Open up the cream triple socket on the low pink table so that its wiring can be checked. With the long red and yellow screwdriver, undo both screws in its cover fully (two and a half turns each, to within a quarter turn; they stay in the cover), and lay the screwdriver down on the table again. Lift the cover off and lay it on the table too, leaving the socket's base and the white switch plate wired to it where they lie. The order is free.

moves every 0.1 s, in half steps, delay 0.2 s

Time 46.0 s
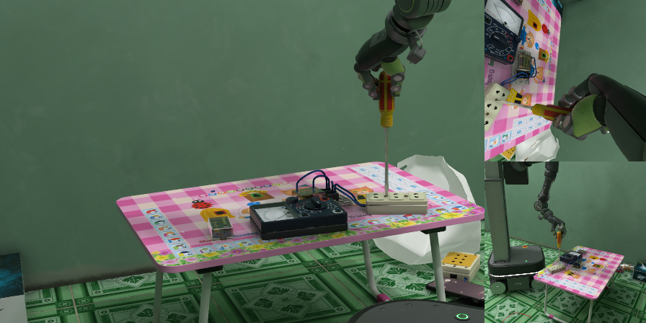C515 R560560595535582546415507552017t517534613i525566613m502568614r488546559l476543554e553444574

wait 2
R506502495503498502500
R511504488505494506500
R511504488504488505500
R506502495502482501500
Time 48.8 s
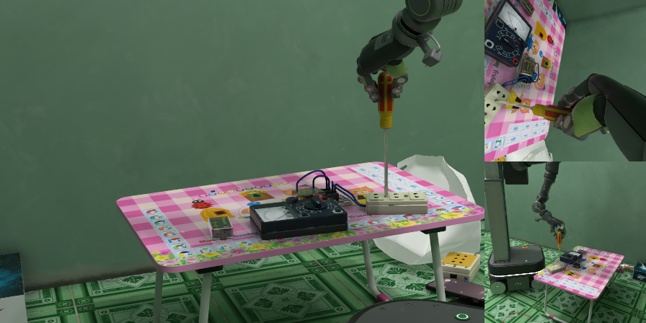C515 R559560595527581551408507539016t515535613i525566613m502568614r488546559l476543554e551447574

R504514498
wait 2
R504514501497492500500
R506514499497484500500
R506514499498480499500
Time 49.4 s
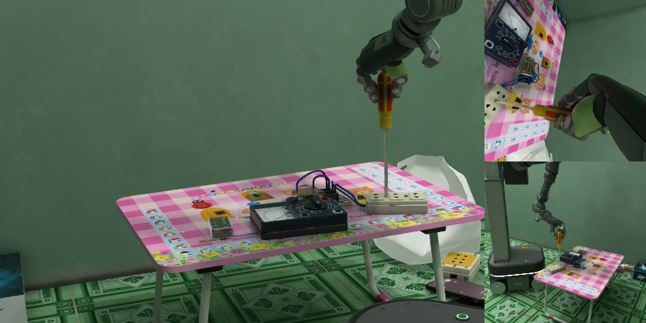C515 R559561595526581552407506537016t515535613i525566613m501569614r488546559l476543554e552447574

R504514498497482498500
R503514500497488498500
hold
hold
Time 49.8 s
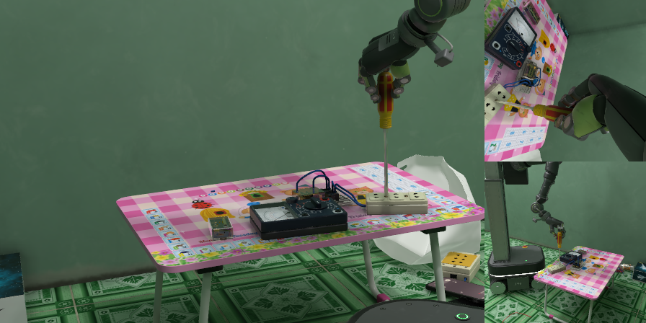C515 R560561595521581554404507527016t515535612i525566613m501569615r488546559l476543554e551448574

R504514501497486500500
R506514499497476500500
R506514499498480499500
Rl499500500
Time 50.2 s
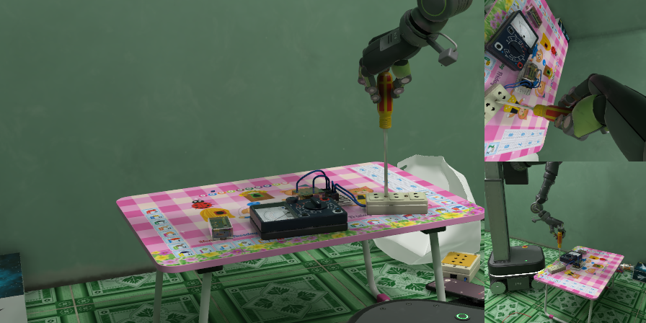C515 R560561595516581556402506519016t515536612i525566613m501569615r488546559l476543554e551449574

hold
hold
hold
R502514501498496499500
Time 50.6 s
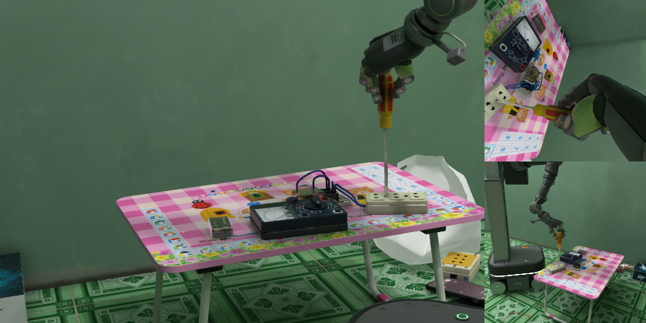C515 R560561595515581557402507516016t515536612i525566613m501569615r488546559l474543554e551450574

R502514501498488499500e509510504
R503514500497476498500
R504514501497462498500
R507514500498452499500
R509512502498446499500
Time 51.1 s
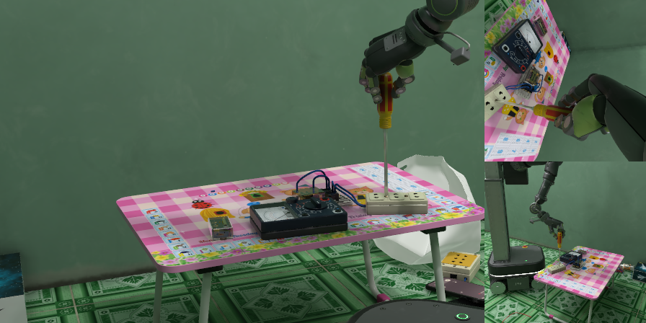C515 R560561595509581558400507506016t515536612i525566613m501569615r488546559l474543554e551451574

R506512502498444499500
R505510504498444499500
R506510502498446499500
R506510502498444499500
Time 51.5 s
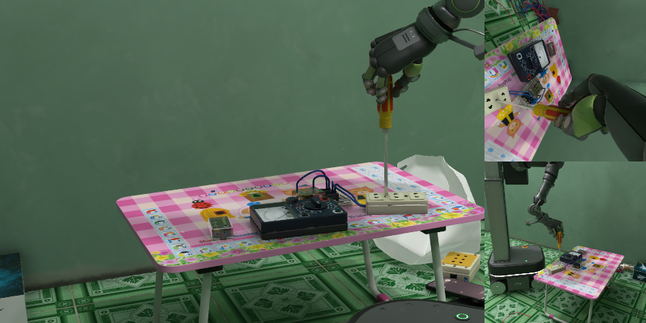C515 R561561595488581557405507471016t516536612i525566613m501569615r488546559l474543554e550456574

R505508504500444497500
R505508504500446497500
R502506504498448499500
R502506504498456499500
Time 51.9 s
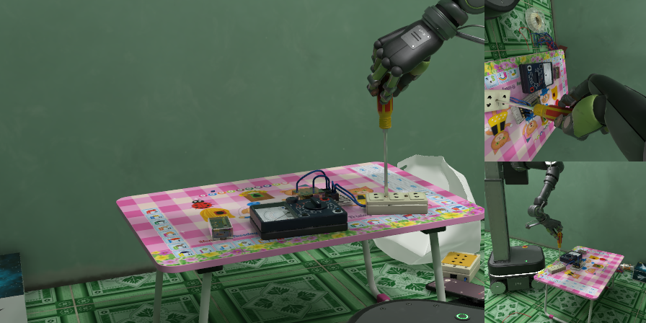C515 R561561595469581549422508438016t516536612i525566613m501569615r488546559l474543554e549461573

R500506503500466500500
R500506500501482498500
hold
hold
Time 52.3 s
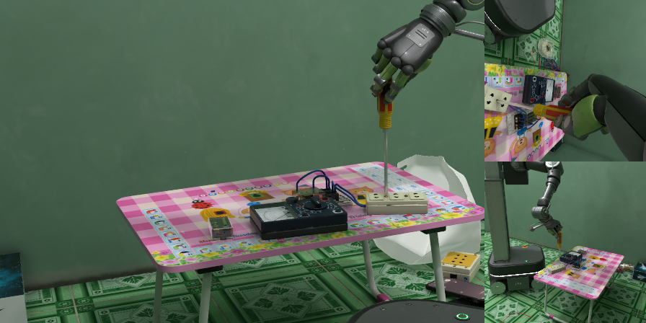C515 R562560596457581539442508419016t516536612i525566613m501569615r488546559l474543554e549464573

R497506500500498500500
hold
hold
R498500499
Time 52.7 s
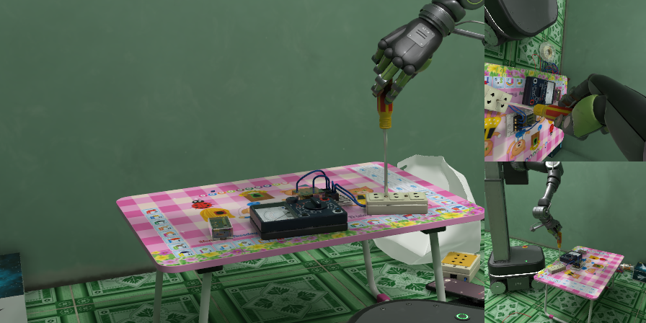C515 R562560596456581539443508418016t516536612i525566613m501569615r488546559l474543554e549465573

R498492499
R498488499
R498484499500502500500
R497488498500518500500
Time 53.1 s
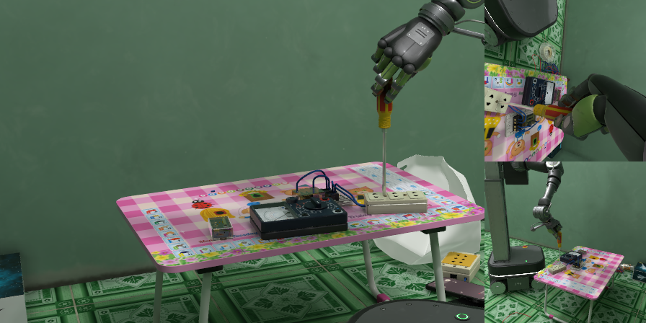C515 R562559596457582538443508418016t516536612i525566613m502569615r488546559l474543554e548464573

R495494496500540500500
R494498495500564500500
R492498494500584500500
R490498493500592500500
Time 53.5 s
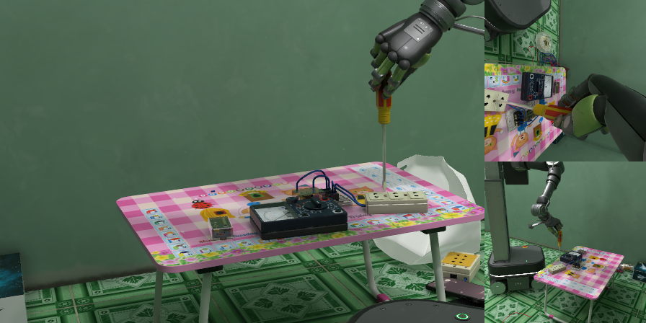C515 R561558596468582548424508435016t516536612i525566613m502569615r488546559l474543554e548459573

R488498493502596501500
R488498496502594501500
R488498499500594500500
R489498502500594500500e514460501
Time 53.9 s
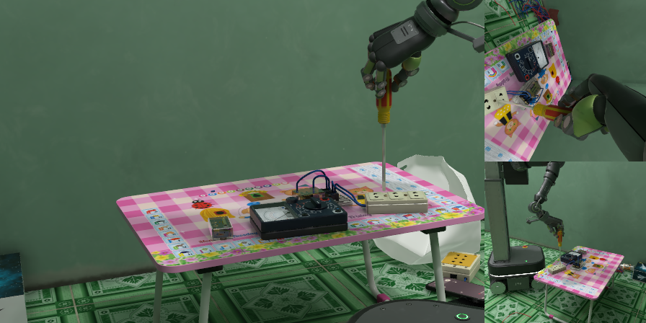C515 R560558595504581558400508496016t516536612i525566613m502569615r488546559l474543554e549449573

R489498504500594500500
R491498506500594500500
R492498507500594500500
R493498510501594498500e492488494
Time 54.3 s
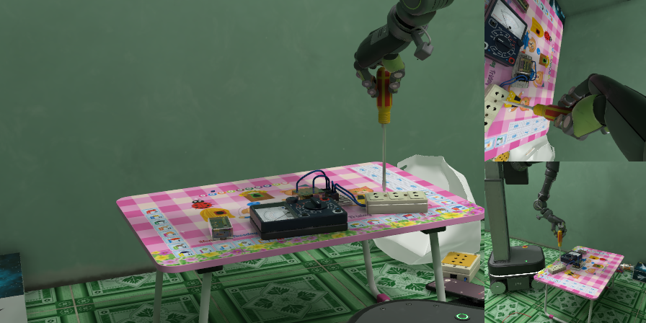C515 R559558595538582543419508558016t516536612i525566613m502569615r488546559l474543554e550442573

R494498511501594498500e495496496
R496498512501594498500e500502500
R499498512503594500500e506508505
R500498513501594498500
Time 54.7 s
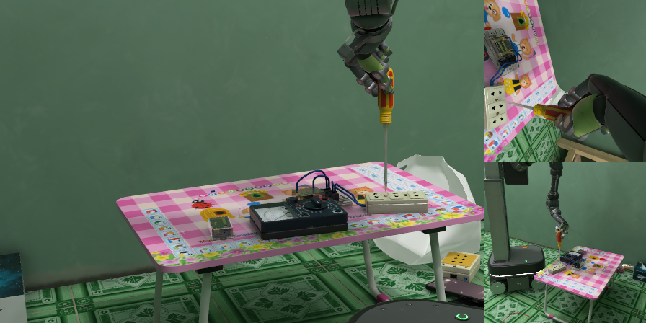C515 R558558596557582509472508596016t516536612i525566613m502569615r488546559l474543554e550441572

R503498510500596500500
R504498508500596500500
R507498508500592500500
R505498506498576499500
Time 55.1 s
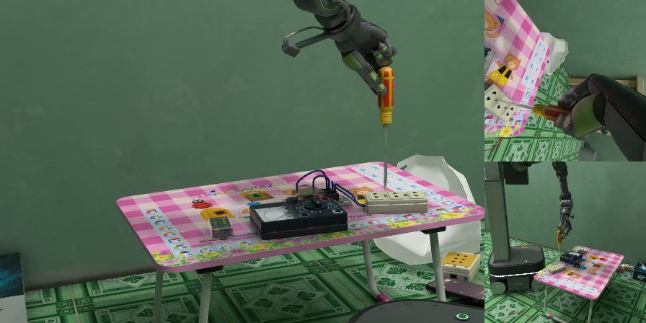C515 R558558598550582473538508592016t516536612i525566613m502569615r488546559l474543554e553445574

R505498504500556500500
R503498500500530500500
hold
hold
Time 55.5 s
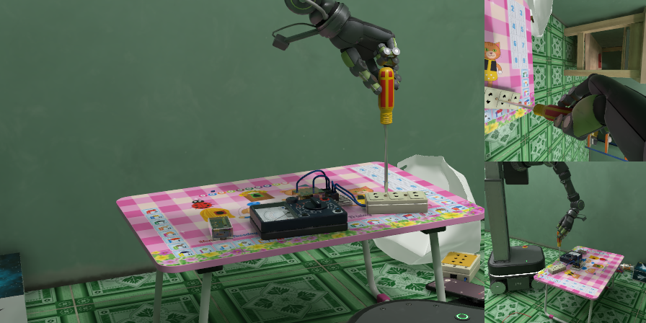C515 R558558598535582454572508569016t516536612i525566613m502569615r488546559l474543554e557451576

hold
R502498501
R503498502502500501500
R503500502
R503500502502500504500
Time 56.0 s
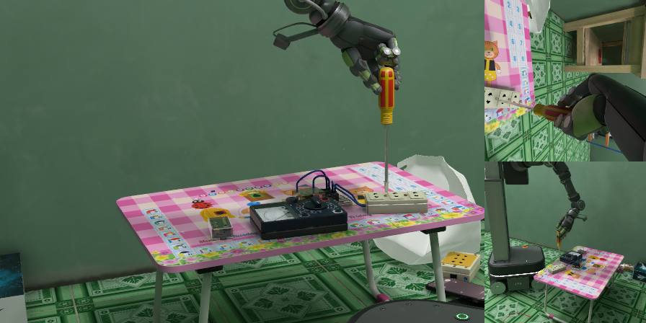C515 R558558598534582454572508569016t516536612i525566613m502569615r488546559l474543554e557451576

hold
hold
hold
R500498497
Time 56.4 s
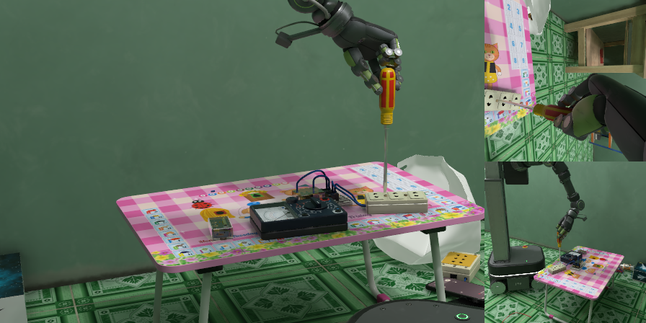C515 R559559599533583455572509569016t516536612i525566613m502569615r488546559l474543554e558450576

R498500496500502500500
R498502496500504500500
R500502497
R501502498
R500502500
R500502500
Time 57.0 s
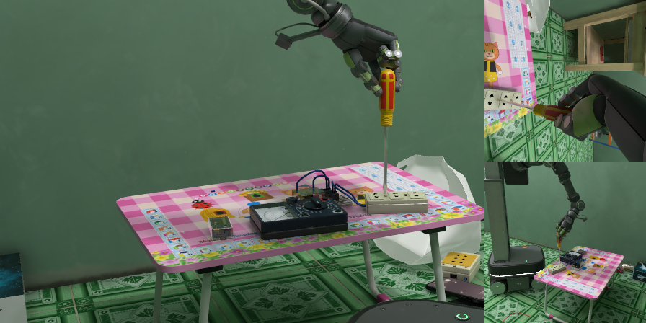C515 R559559598532583454573509567016t516536612i525566613m502569615r488546559l474543554e558451576

R498502499
R500504497
R501498498
hold
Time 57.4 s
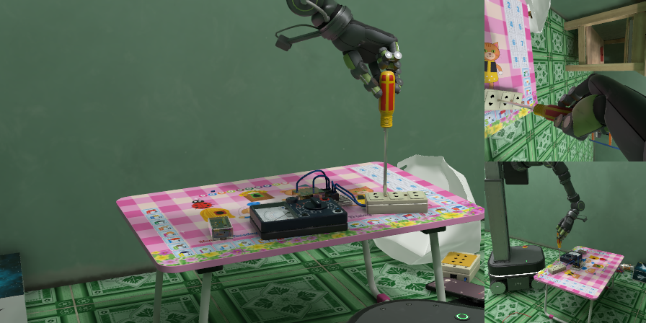C515 R559560599532583454573509567016t516536612i525566613m502569615r488546559l474543554e557452576

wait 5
R500500497
hold
hold
R500500500
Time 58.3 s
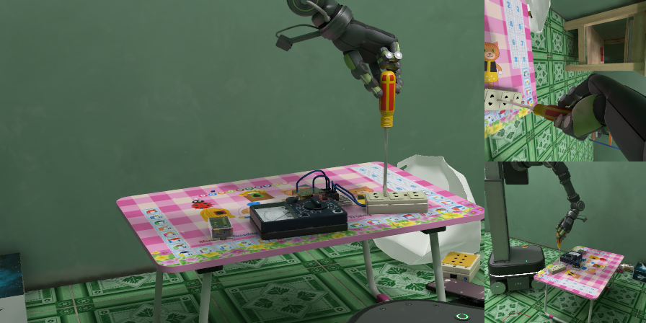C515 R559560598532583454573509567016t516536612i525566613m502569615r488546559l474543554e557451576

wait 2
R500496497
R501494498
R501494498
hold
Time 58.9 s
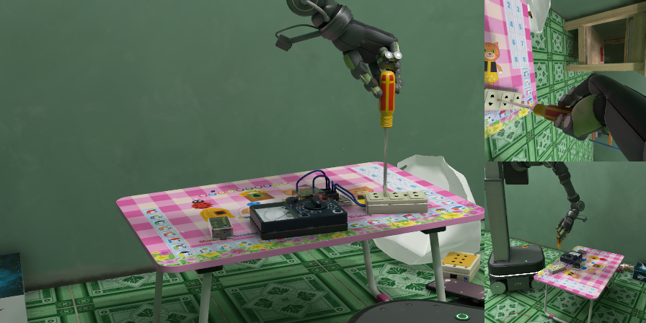C515 R559560598532583454573509567016t516536612i525566613m502569615r488546559l474543554e558451576

hold
R500500500
R500502500
R501504498
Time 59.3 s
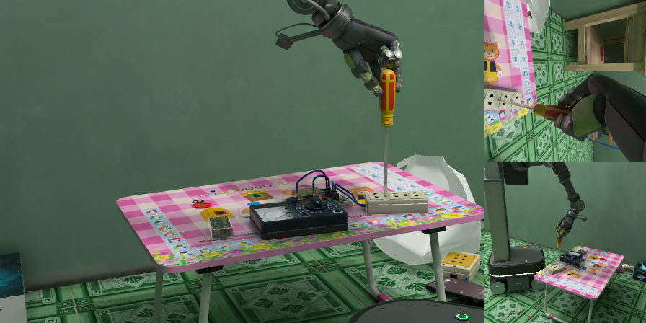C515 R559560598532583454573509567016t516536612i525566613m502569615r488546559l474543554e558451576

hold
hold
hold
R494500495504496495500
R487502490503492492500
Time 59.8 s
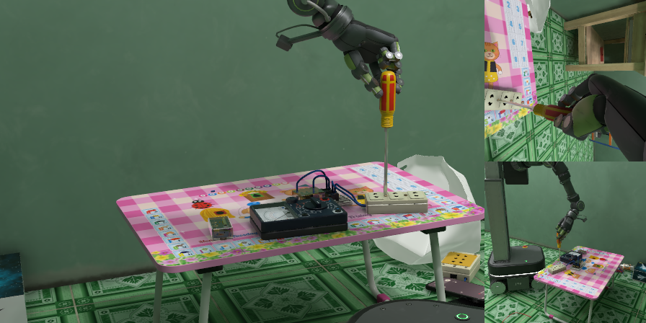C515 R559560598532583454573509567016t516536612i525566613m502569615r488546559l474543554e558452576

R487502490502486494500
R496502495501482498500
R506500502498482503500
R511500506495486506500
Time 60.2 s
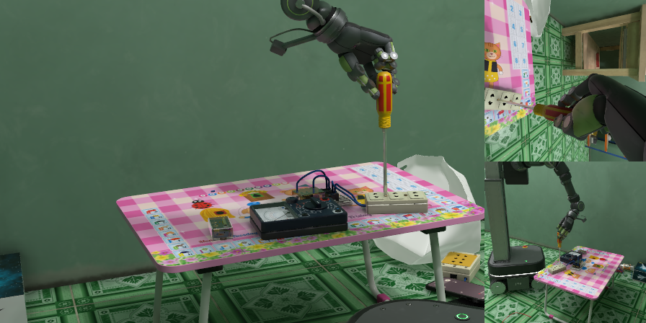C515 R557560598539582459568505574016t516536612i525566613m502569615r488546559l474543554e554452575

R509502504496492505500
hold
hold
hold
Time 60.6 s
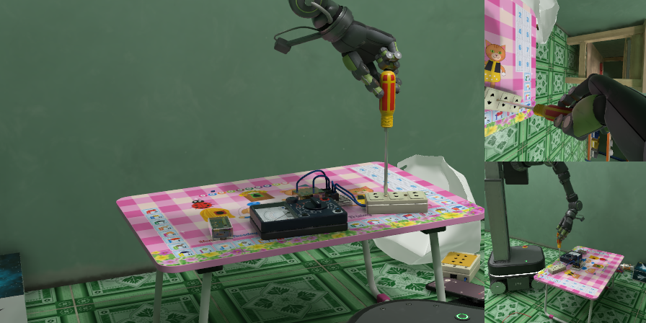C515 R559560598539582459562509578016t516536612i525566613m502569615r488546559l474543554e556450576

R495500494502500497500
R489500492505500494500
R489502492
R498500496
R506500502499502504500
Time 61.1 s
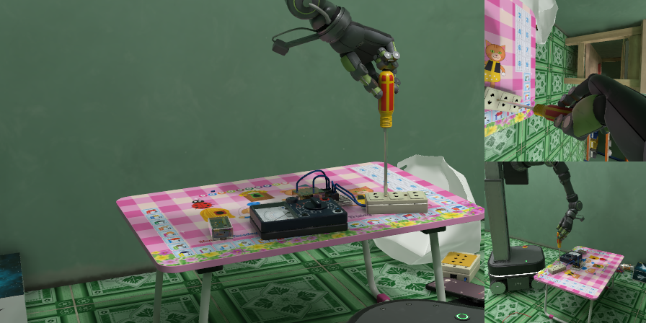C515 R557560598542582461562506578016t516536612i525566613m502569615r488546559l474543554e553451575

R512500507497504508500
R517500510494512511500
R518500509494520508500
R508500503499526502500
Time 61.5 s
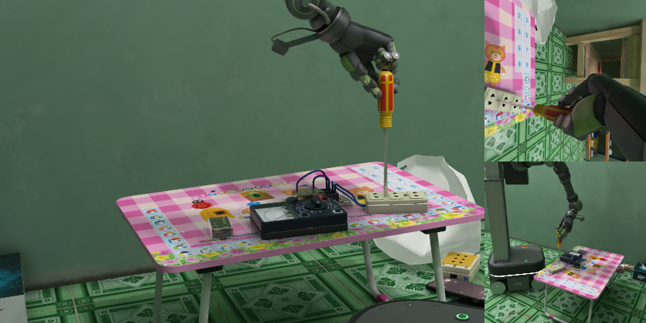C515 R558560598538583459564508577016t516536612i525566613m502569615r488546559l474543554e557450576

R492500494504524495500
R484500488506506492500
R484502488504486491500
R495502494500476497500
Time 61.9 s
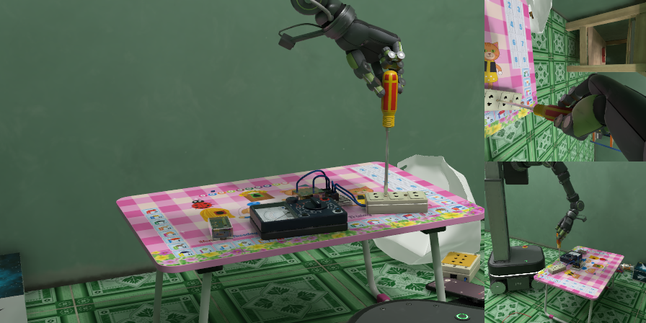C515 R559560599531583454575509566016t516536612i525566613m502569615r488546559l474543554e557452576

R506500502496476505500
R517500508496494509500
R517500508496514509500
R508500503499526502500
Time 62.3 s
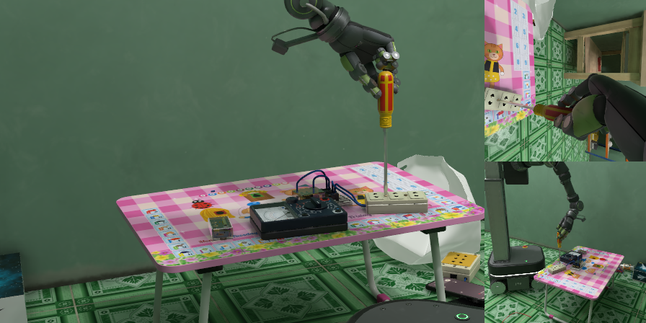C515 R559560598538583458564509576016t516536612i525566613m502569615r488546559l474543554e557450576

R494500495502526497500
R492500494504516495500
R495500496
hold
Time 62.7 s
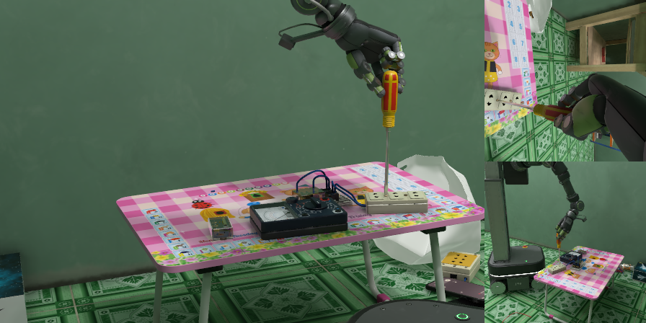C515 R559560599530583453575509565016t516536612i525566613m502569615r488546559l474543554e558452577

hold
R494502495502496497500
R487502490503490492500
R487502490502480494500
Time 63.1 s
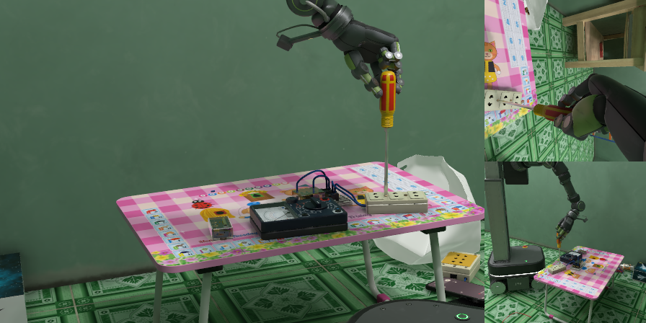C515 R559560599531583453576508565016t516536612i525566613m502569615r488546559l474543554e557452576

R495502494500472497500
R503502500498470503500
R511500506496478509500
R517500508494498511500
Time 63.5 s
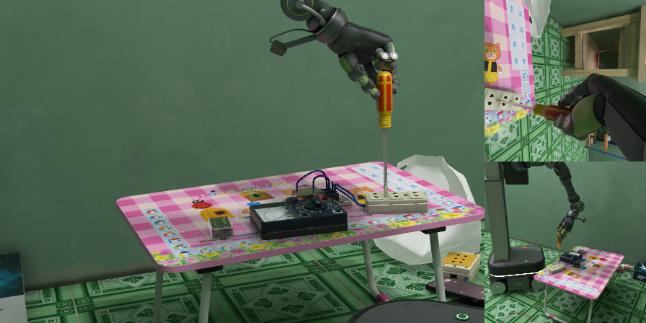C515 R557560598540582459566505575016t516536612i525566613m502569615r488546559l474543554e554451575

R517500508494516508500
R505500504499526502500
R494500495504524495500
R484500488506506492500
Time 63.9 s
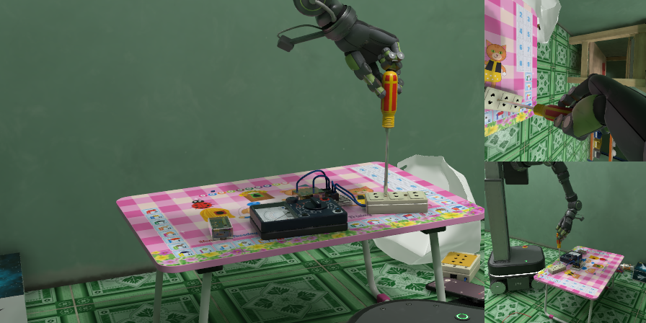C515 R560560599535583456566512574016t516536612i525566613m502569615r488546559l474543554e559450577

R484500488504486491500
R494500495502474497500
R506500502498476503500
R515500506496494509500
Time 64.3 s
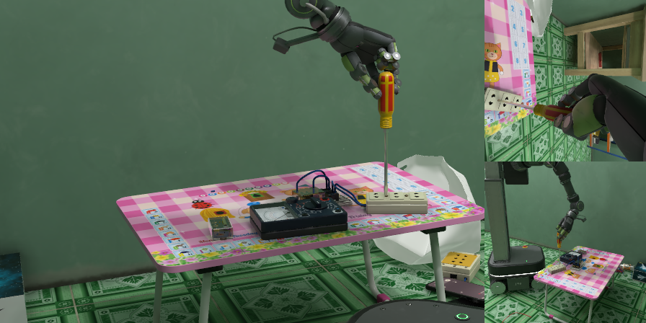C515 R557560598539582458567506574016t516536612i525566613m502569615r488546559l474543554e555451576

R517500508494514508500
R505500504498526503500
R495500496502526497500
R492500494504516495500
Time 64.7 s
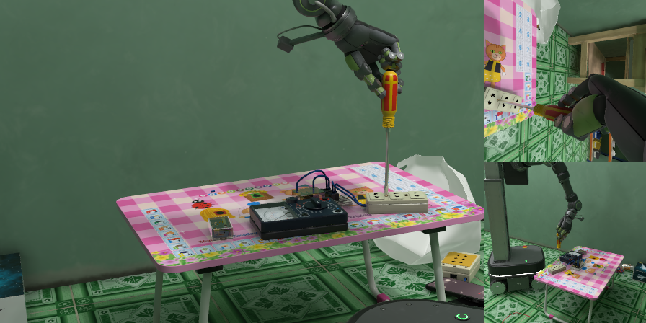C515 R560560599535583456566511575016t516536612i525566613m502569615r488546559l474543554e559451577

hold
hold
R500500497500502500500
hold
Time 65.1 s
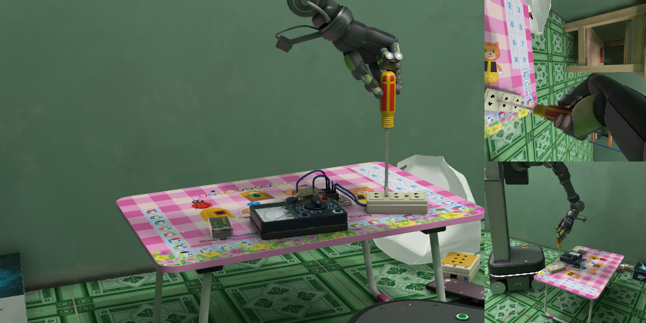C515 R559560599533583454573509568016t516535612i525566613m502569615r488546559l474543554e558452576

hold
R501506498
R501510498500498500500
R498510499500484500500
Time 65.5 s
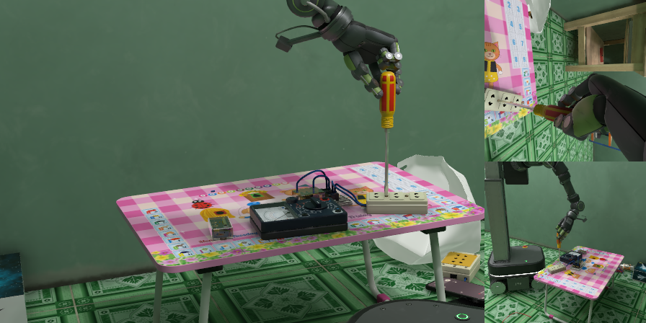C515 R559560598533583454573509568016t516535612i525566613m502569615r488546559l474543554e557452576

R495508496500464500500e480486493
R495506494499440502500
R494504491499424502500
R494504488499414502500
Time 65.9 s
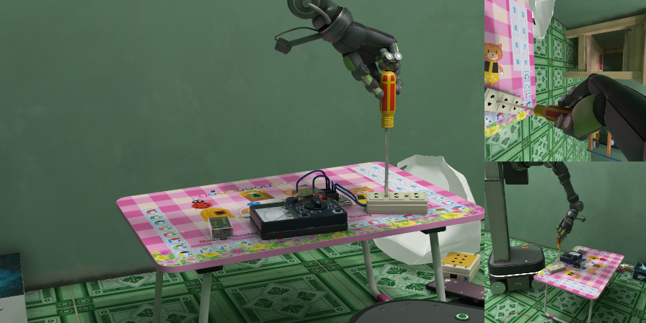C515 R559561599540583460561508579016t515536612i525566613m501569615r488546559l474543554e555449575

R495504486500412500500
R498504486498412499500
R500504487498412499500
R501504488499412502500e489496494
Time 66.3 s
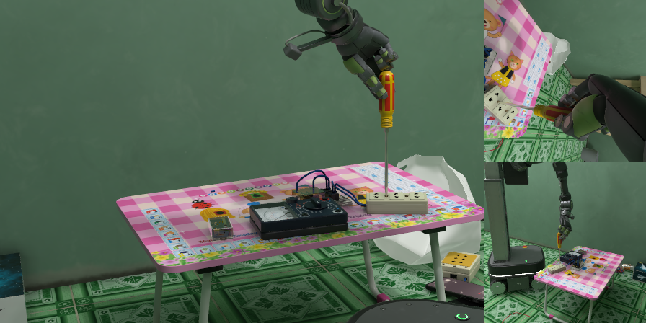C515 R558560598556582489507509599016t516536612i525566613m501569615r488546559l474543554e548443572

R502504487499412502500e503502502
R504504488499414502500e514510508
R506504489500412500500
R507504488497412500500
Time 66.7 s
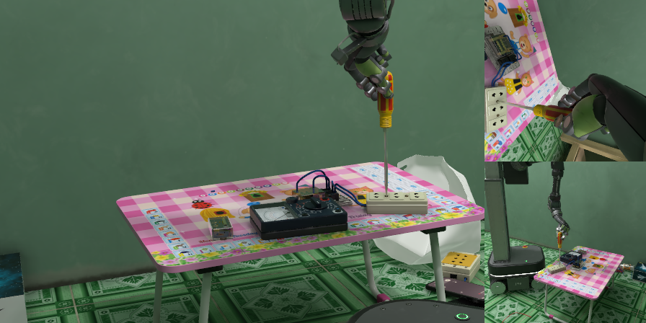C515 R558560597552582523449509585016t516536612i525566613m502569615r488546559l474543554e548443572

R508504489497412500500
R510504490499412502500
R510504493499412502500
R511504496498412499500
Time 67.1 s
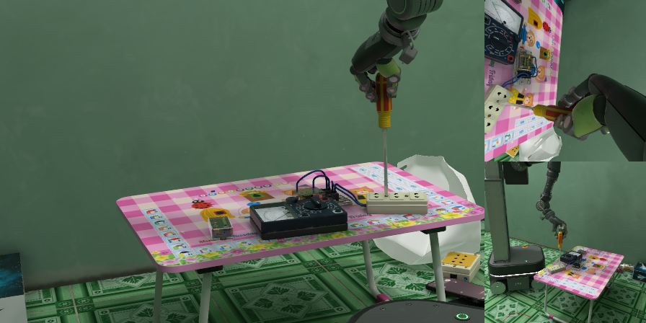C515 R559560596530582548409510540016t516536612i525566613m502569615r488546559l474543554e549446573

R511504498498412499500
R510504500498412499500
R512504501497412500500
R510504503499412502500
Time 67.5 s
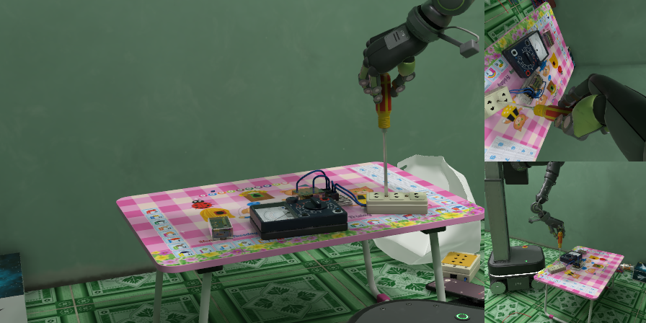C515 R560560595497582557402510481016t516536612i525566613m502569615r488546559l474543554e547454573

R509504504500414500500
R505504504498428499500
R503504502498448499500
R502504501500472500500
